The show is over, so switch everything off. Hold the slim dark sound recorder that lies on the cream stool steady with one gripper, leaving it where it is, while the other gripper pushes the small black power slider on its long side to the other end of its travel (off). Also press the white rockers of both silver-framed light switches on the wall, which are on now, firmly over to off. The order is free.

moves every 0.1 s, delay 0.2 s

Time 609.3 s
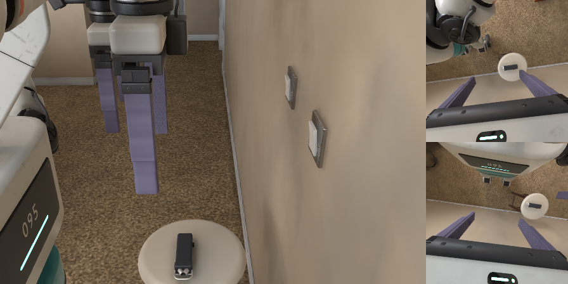C529 R479566361500600500498500600128e451518294 L453584430500600500498500600128e390536465

hold
R500502500 L500502500
R500508500e500508500 L500508500e500508500
R500516500e500517500 L500516500e500517500
R500522500e500522500 L500522500e500522501
R500526500e501522498 L500526500e500523502
R500524500e501521499 L500524500e500522501
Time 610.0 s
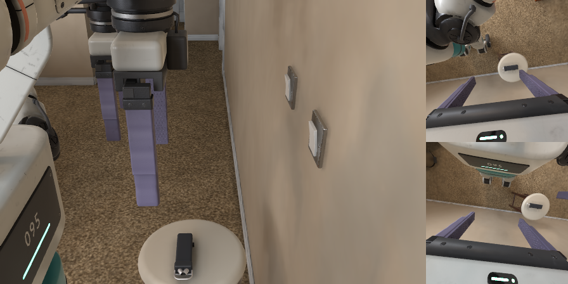C529 R479573361500600500498500600128e451524293 L453590430500600500498500600128e390543465

R500521500e500520500 L500521500e500521500
R500520500e500520500 L500520500e500520500
R500520500e500520500 L500520500e500520500
R500519500e500520500 L500519500e500520500
R500518500e500520501 L500518500e500519499
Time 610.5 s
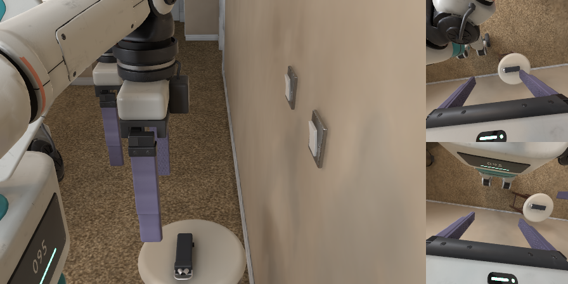C529 R479584361500600500498500600128e451533293 L453602430500600500498500600128e390552466

R500514500e499520502 L500514500e500518497
R500507500e499512502 L500507500e500511498
hold
hold
hold
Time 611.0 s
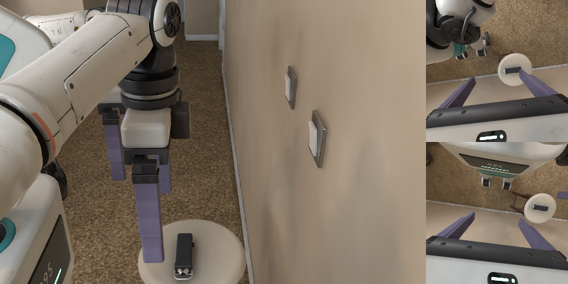C529 R479591361500600500498500600128e451543294 L453608430500600500498500600128e390561465

hold
R500510507503504503460 L502508503500496500460e504506507
R500521515506508507460 L505515506500491500460e507511512
R501531523509511510460 L509522510500486500460e505510510
R500537529512514512500 L510527512500482500500e501506506
R500540530513516513469 L510529513500481500500e499504504
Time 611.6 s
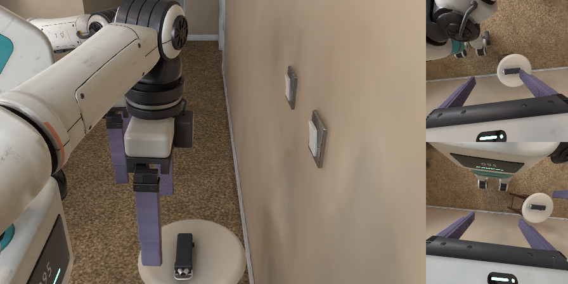C529 R478595364495600504504496600128e453544293 L454612431500600500491500600128e391564468

R500541530514516513500 L510529513500482500460e500503502
R500541531514515513500 L510529513501482499469e500501501
R500540531514515513500 L510529512501481499500e501500500
R500540531513516513500 L510529512500481499500e503499500
R500540531513516514500 L510529513500481500500e505498500
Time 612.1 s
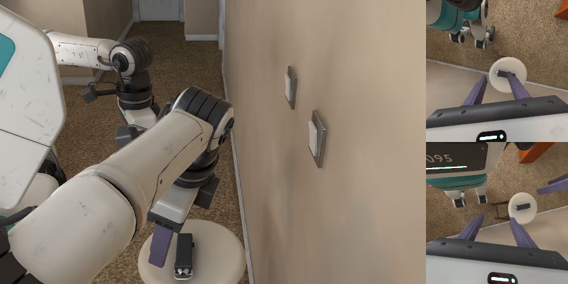C529 R478617380477592531535478591076e465552290 L460628438500600500458500591057e392566470

R501541531514516513500 L510529513501481500500e507496500
R501541530514516513500 L510529513501482500500e509496500
R500540530513516513500 L511528513500482499500e510496500
R500540531513516513500 L511529513500481499500
R500541531513516513500 L510529513501481499500
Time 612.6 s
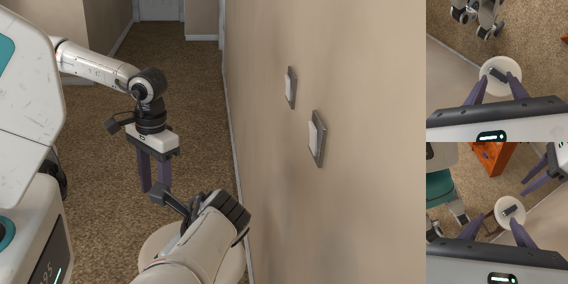C529 R479639397469573560566471569076e479567288 L465644445499600500428500569057e396564470

R500541530514516513500 L510529512501482500500
R500541530514516512500 L510529512500482500500
R501541531513516512500 L510529513500481499500
R500540531513515513500 L510528513501481499500e519500502
R500538529513515512500 L510527512500482500500e521501502
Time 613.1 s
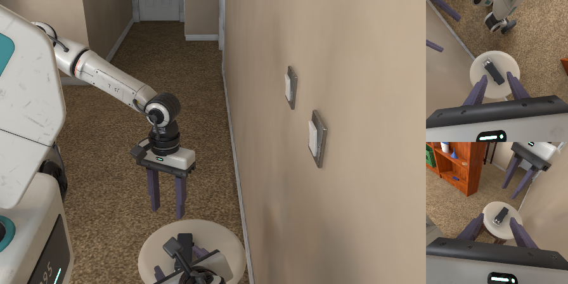C529 R478664416477546586591479536076e494607290 L471662453499600500407500536057e407564472

R501534526511514511500 L509524511500484500500
R500530523510512509500 L507521510500487499500
R500524518508510507500 L506517507500489499500
R500519514506508506500 L505513505501492500500
R501513510504506504500 L503508504501495500500
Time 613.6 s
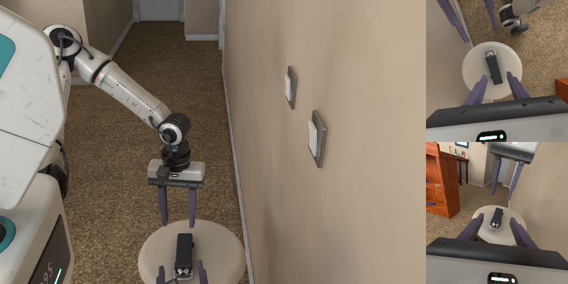C529 R478683430492523597599495510076e485650292 L476675459500600499400500506057e416566474

R500509506503504502500 L502505503500496499500
R500504502 L501503501
hold
hold
hold
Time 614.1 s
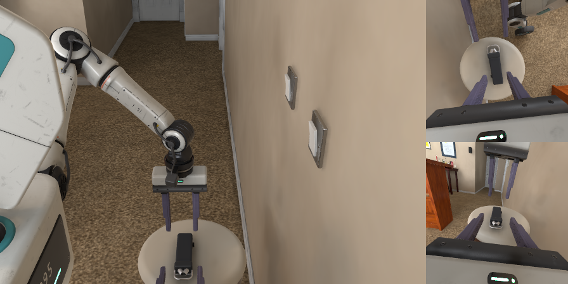C529 R478688434498517598600500502076e478661294 L477679461500600500400500498057e419567475

R500508510 L500505500
R501516519 L500512500
R500518524 L500519500
R500516523 L500521499
R499512521 L500519499
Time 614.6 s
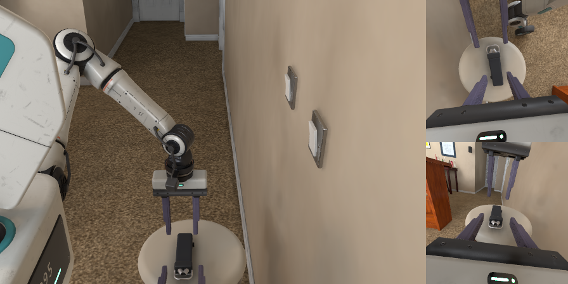C529 R479693441498517598600500502076e474665301 L477684461500600500400500498057e421569476

R500509517500500500500 L500516500
R500505512 L500511500
R500503507 L500506500e506500499
R500501503 Le503498499
hold
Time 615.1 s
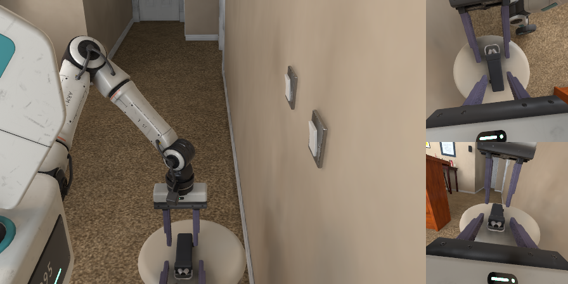C529 R479698449498517599600500502076e469667311 L477692460500600500400500498057e426572477

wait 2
R500500500500500500460
R500500500500500500460
R500500500500500500460
hold
R500500500500500500460
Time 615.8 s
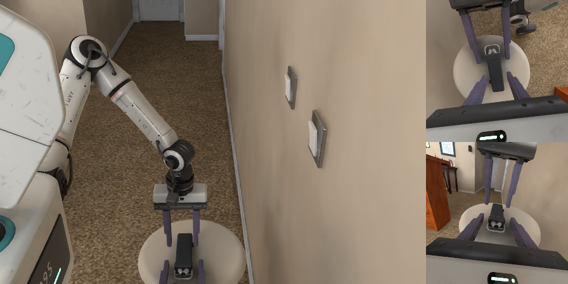C529 R478698449498517599600500502070e468667311 L477692460500600500400500498057e426572477

R500500500500500500460
R500500500500500500490
R500500500500500500490
R500500500500500500490
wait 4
L500509500
L499518500
L499520501
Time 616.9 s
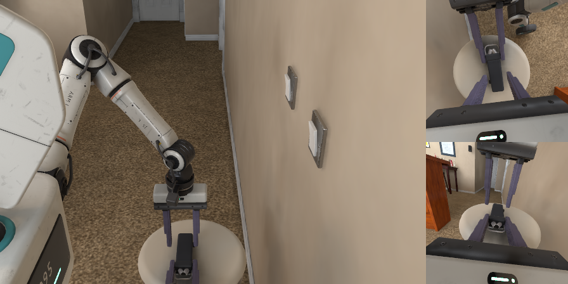C529 R478698449498517599600500502046e468667311 L477692460500600500400500498057e426572477

L499516502
L499509503
L499504504
L500501506
L500500506
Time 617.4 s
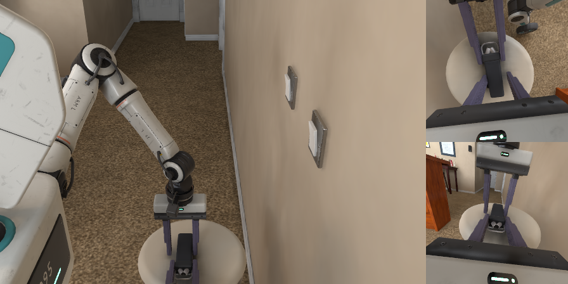C529 R478698449498517599600500502046e468667311 L477700462500600500400500498057e429577480

L500500506
L500500505
hold
L500499501
L501497499
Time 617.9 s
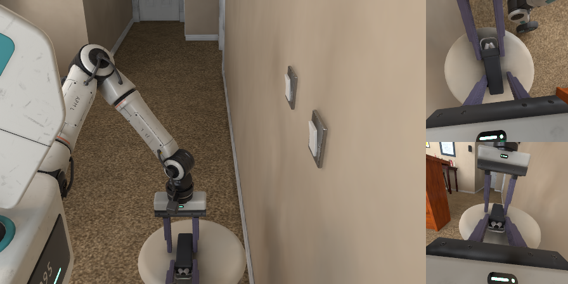C529 R478698449498517599600500502046e468667311 L477700464500600500400500498057e428578480

L501493497
L502486496
L501481497
L501483499
L501489500
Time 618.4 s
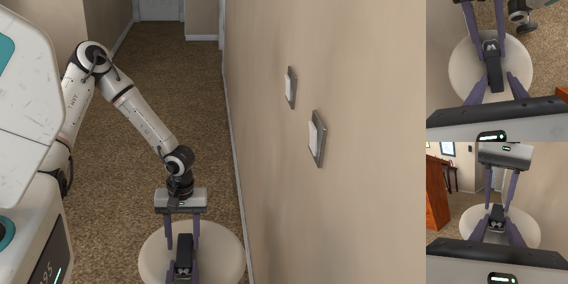C529 R478698449498517599600500502046e468667311 L477694463500600500400500498057e426574479

L500495500
hold
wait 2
L500503498
L499506497500501500500
L498510498
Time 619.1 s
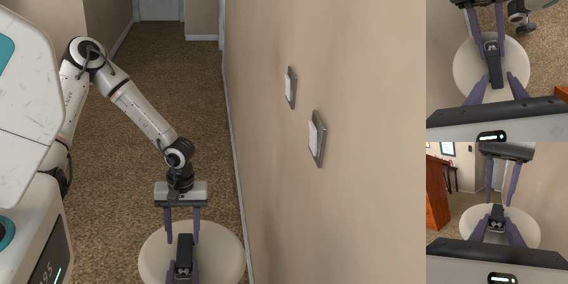C529 R478698449498517599600500502046e468667311 L477691463500600500400500498057e425573478

L499513499e509504501
L499516501
L499515502
L499510503
L499504505
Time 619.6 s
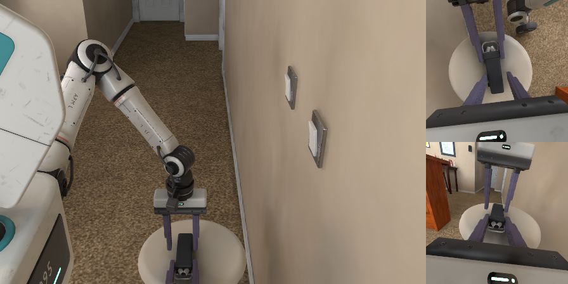C529 R478698449498517599600500502046e468667311 L477697462500600500400500499057e428575479

L499501505
L500500504
L500500503
L500500503
L500500503
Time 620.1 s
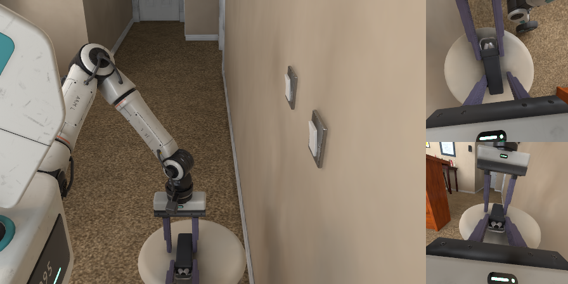C529 R478698449498517599600500502046e468667311 L476700464500600500400500499057e428577480

L500499502
L501497500
L502493498
L502485498
L501480498
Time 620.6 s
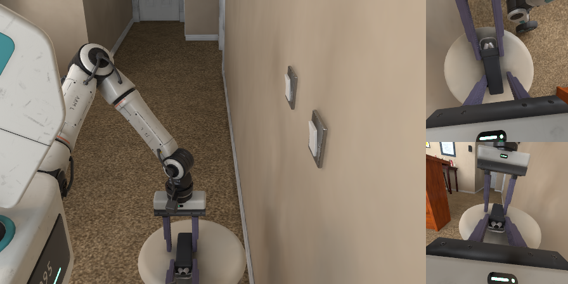C529 R478698450498517599600500502046e468667311 L477699464500600500400500499057e428576480

R500500500 L501483498
L501489499
hold
L500499500
L500500500
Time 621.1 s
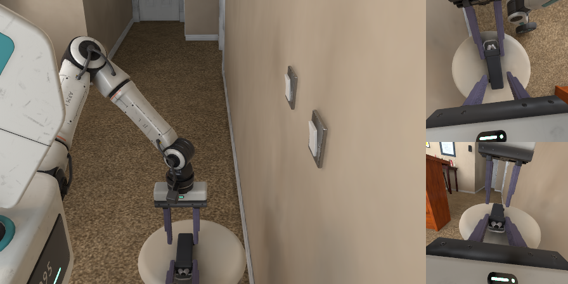C529 R478698449498517599600500502046e468667311 L477691463500600500400500499057e424572478

hold
R500500500500500500526 L500498500500500500460
L500489501500500496460
L501477502500500492460
L504465505500500488460
L507457509501500485466
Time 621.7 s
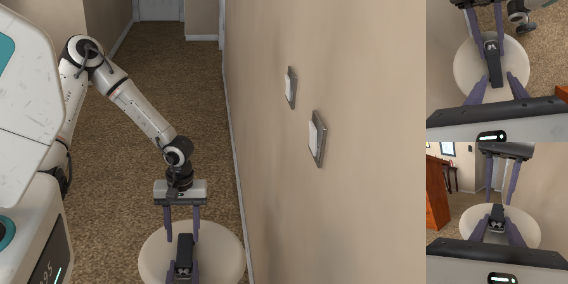C529 R478698449498517599600500502047e468667311 L477688464504600500400504499045e419569476

L509455512500499484500
L511456515500499484500
L513458518500500484500
R501498500 L515459520500500484500
R501487496 L516460522501500483500
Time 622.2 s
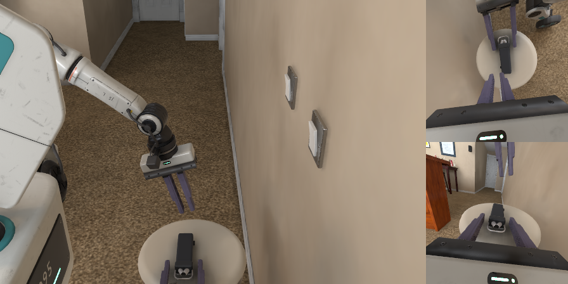C529 R478698449498517599600500502072e468667311 L482665470533594500406533498017e392564469

R502473491500502500500 L517461523501500483500
R505459486501508500500 L518462524500500484500
R508449483503514499500e517487477 L518463525500500484500
R512445480504516498500e511492480 L519464526501500483500e487520504
R515446479504517498500e508493484 L520464527501499483500
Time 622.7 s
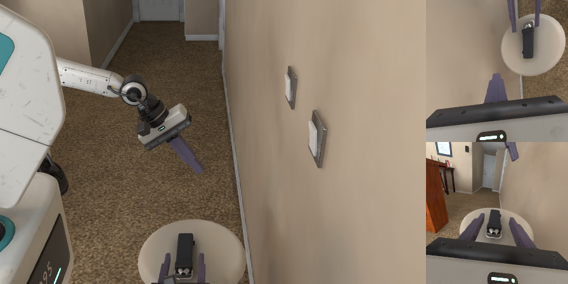C529 R480684445507516598600499493072e477660303 L491643483561579501421561499000e377575469

R518447478504517498500e506493490 L520465528500499483500
R520448478504517498500e505494494 L520466528500500483500
R522448478504517498500e504494499 L521467529501500483500
R524449477504517498500 L521468528501499484500
R525450477504518498500 L518472525501499486500
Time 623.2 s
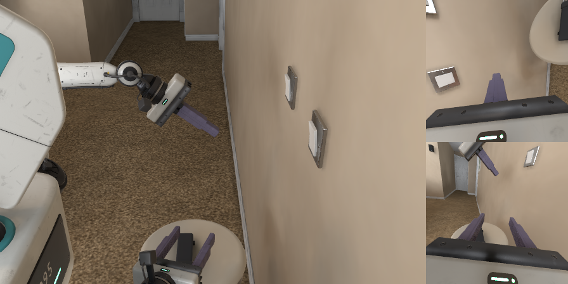C529 R489655432538509592593497462072e481655297 L502623498583556501444583499000e375588475

R526450477504518498500 L515477522501500487500
R527451476504518498500 L512482518500500490500
R527452476504517498500 L510486513500499493500
R525458479504515498500 L507490508500499495500
R521465482503513498500 L504494505500500496500
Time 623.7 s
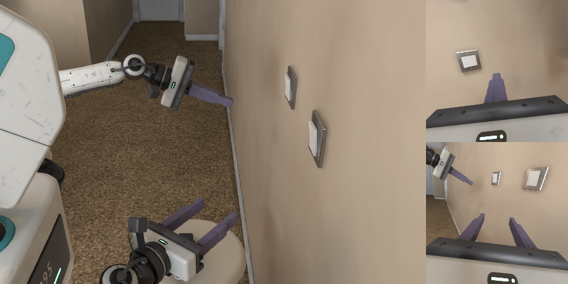C529 R503628419566502575576498434072e485649302 L511610510594535501465594499000e380598480

R517473486502511499500 L502498503
R513479489502508499500
R509486493502505499500
R506491495501504500500
hold
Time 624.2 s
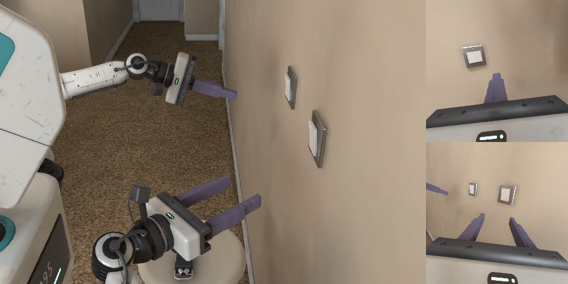C529 R512613411579497562562500421072e486644306 L513608512595531502469595499000e380600481

hold
hold
hold
Re506488496
Re512473493
R501499500e514465492
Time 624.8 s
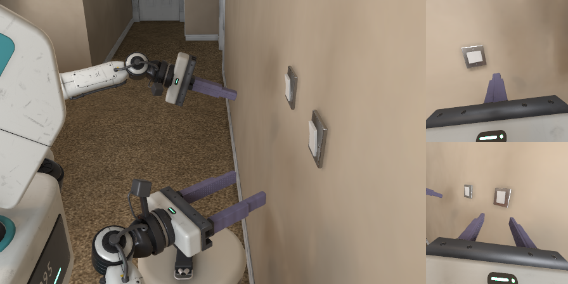C529 R513610410581497559559500419072e487641307 L513608512595531502469595499000e380600481

Re512463494
R500500500e509465495
Re507463496
Re505461497
R502497503500500500460e503464500 L502497498
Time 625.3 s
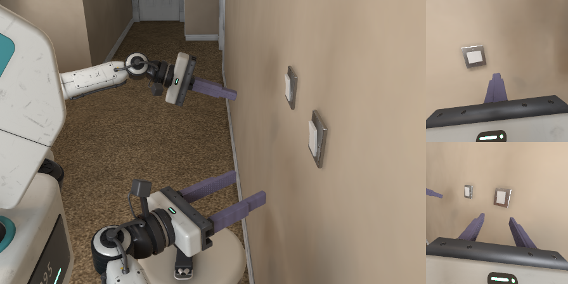C529 R513610410581497559559500419072e492626304 L513608512595531502469595499000e380600481

R508488513500500500460e499474507 L509489490500500498500
R514480523499500501460e497484515 L517482483500500495500
R520474529e496482517 L523477478500500494500
R525471531499499501460e494476518 L528475477500500494500
R531471530499499501467 L534476479500500493500
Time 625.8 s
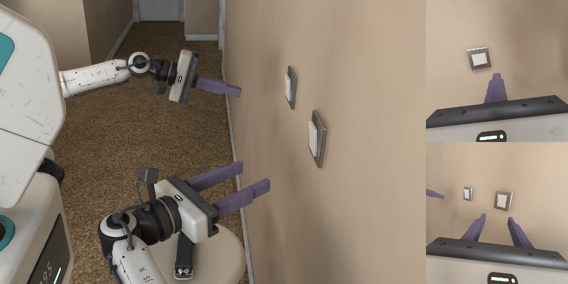C529 R518604417581497559559500419043e492608309 L518602507596526502474596499000e383597482

R534476526499499501500 L536480483500500493500
R533484518 L533488489500500494500
R530491510 L528493495501500495500
R524496504500500500500 L523497498
R519499501 L518499500
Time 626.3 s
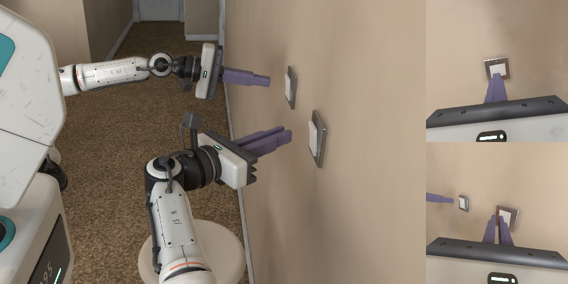C529 R534592429581500559559500419000e490601316 L534593498599517502483599499000e394593485

R513500500 L512500500
R509500499 L508500501
R506500500 L506500500
R506501500 L506500500
R506501500 L505500500
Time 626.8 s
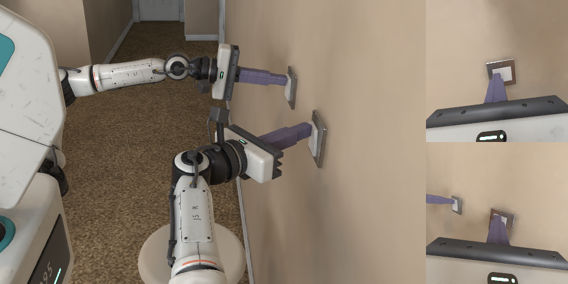C529 R543591431581500559559500419000e490601316 L543592497599514502486599500000e403594487

R507501500 L506500501
hold
R506501500500500500500
hold
hold
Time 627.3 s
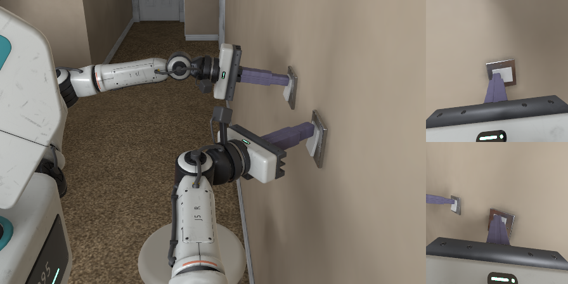C529 R544591431580500559559500420000e490601316 L544592497599515502485599500000e404594487

R495502498 L495500501
R482504496 L482501501
R468508489 L466504503
R460511483 L456505506
R466514480 L459508507
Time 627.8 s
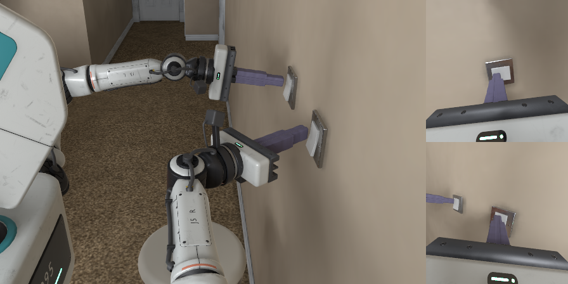C529 R539593429581500559559500419000e490601315 L539592498599514502486599500000e400593486

R474515481 L467510508
R483513484 L477508507
R490509489 L484505504
R496505495 L492503502
R498502499
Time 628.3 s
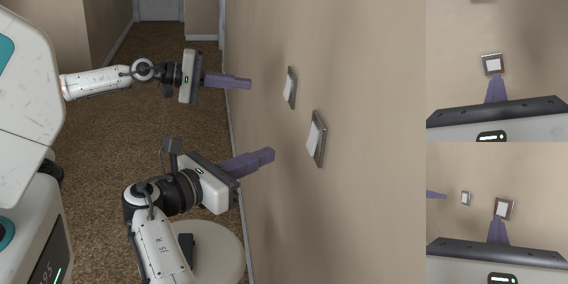C529 R523600419581500559559500419000e492605308 L520596502599514502486599500000e381600481

hold
R500500500
R500500500500500500540 L500500500500500500540
hold
R500500500
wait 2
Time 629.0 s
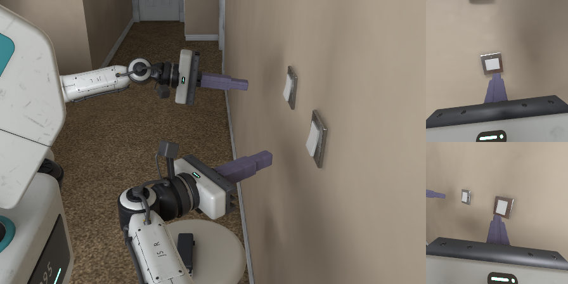C529 R523600419581500559559500419001e492605308 L519597502599514502486599500000e381601481

hold
hold
hold
hold
hold
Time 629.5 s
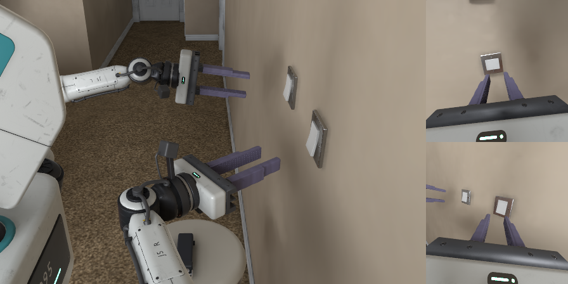C529 R523600419581500559559500419040e492605308 L519596502599514502486599500040e381601481

hold
hold
hold
hold
hold
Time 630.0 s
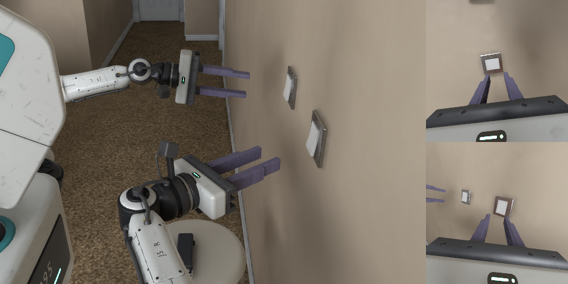C529 R523600419581500559559500419040e492605308 L519596502599514502486599500040e381601481

done
